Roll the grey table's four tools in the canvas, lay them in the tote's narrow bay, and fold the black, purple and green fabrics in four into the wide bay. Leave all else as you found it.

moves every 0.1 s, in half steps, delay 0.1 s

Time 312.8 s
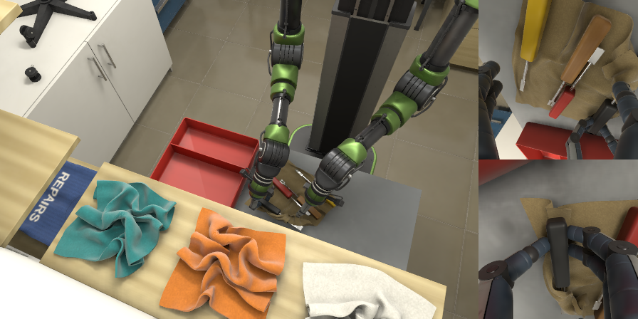C561 R499786371500600500559500581016t500483644i512516646m488516646e523713469 L539776370493595531449523417126t500573645i512427647m488427646e614712427

L502518500503502494500
L504520503
Rt500523489i500480491m500481492 L504520503500500498500
L502520502
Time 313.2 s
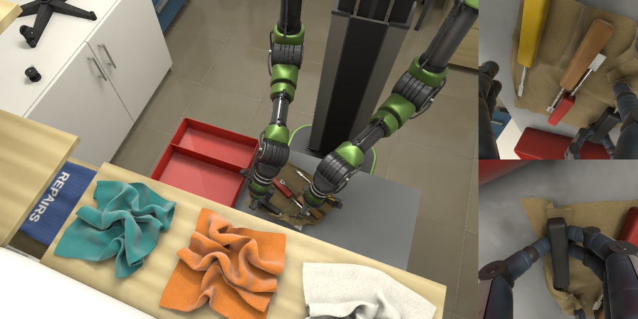C561 R499786371500600500559500581016t500483644i512516646m488516646e523713469 L539779370496595532449526418126t500574645i512427647m488427646e613712426

L502520502
L502522502
L502520502500500500500
L502520502
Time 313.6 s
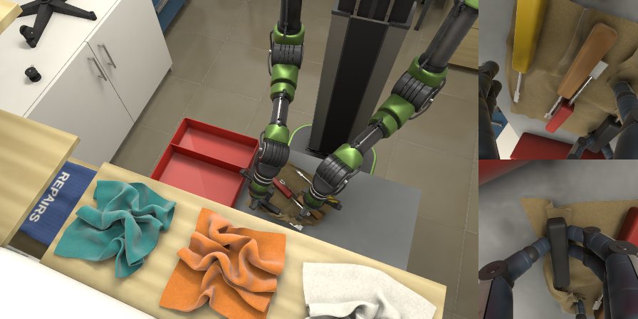C561 R499786371500600500559500581016t500483644i512516646m488516646e523713469 L539783370496595532449526418126t500574645i512427647m488427646e613712426

L500516502
L502516502
hold
Lt500502500
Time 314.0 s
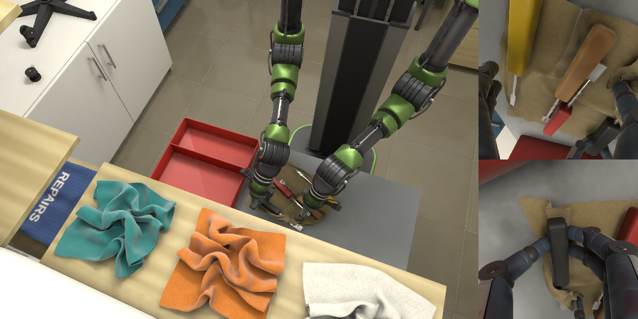C561 R499785371500600500559500581016t500483644i512516646m488516646e523713469 L539785370495595531449524417126t500573646i512427647m488427646e612711426

hold
Lt500503500
hold
Lt500504499
hold
